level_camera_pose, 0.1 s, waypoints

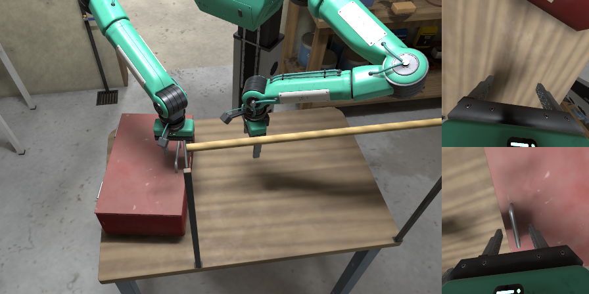R -137 919 751, 0 100 0, -100 0 3, 58. L 95 928 795, 0 100 -1, -22 1 98, 96. Base. Camera 1091, 0 77 64, 100 0 0
R466730438500600500400500503058 L524732449500600499478501598096 B500500500

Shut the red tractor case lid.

R466726438500600500400500503062 L524732449500600499478501598099
